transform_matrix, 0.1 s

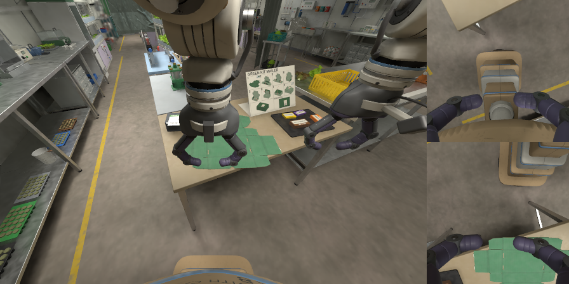R 319 -255 361, 0 0 -100, 0 100 0, 35, tips 0 -26 130, 0 26 131. L 283 5 350, 0 0 -100, 0 -100 0, 36, tips 0 27 130, 0 -26 130. Base. Head 0 44. Camera 101 -2 595, 72 0 -70, 0 -100 0
right matrix: -1.000 0.001 -0.003 0.319 0.001 1.000 0.001 -0.255 0.003 0.001 -1.000 0.361; gripper: 0.035; thumb: 0.000 -0.026 0.130; index: 0.000 0.026 0.131
left matrix: 1.000 0.000 -0.002 0.283 0.000 -1.000 0.002 0.005 -0.002 -0.002 -1.000 0.350; gripper: 0.036; thumb: 0.000 0.027 0.130; index: 0.000 -0.026 0.130
base: 0.000 0.000 0.000
head: 0.001 0.769

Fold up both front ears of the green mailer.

right matrix: -1.000 0.000 -0.003 0.319 0.000 1.000 0.003 -0.256 0.003 0.003 -1.000 0.361; gripper: 0.036; index: 0.000 0.026 0.130
left matrix: 1.000 0.000 -0.002 0.283 0.000 -1.000 0.003 0.004 -0.002 -0.003 -1.000 0.350; gripper: 0.037; index: 0.000 -0.026 0.131
base: -0.002 -0.027 0.029
head: -0.002 0.768
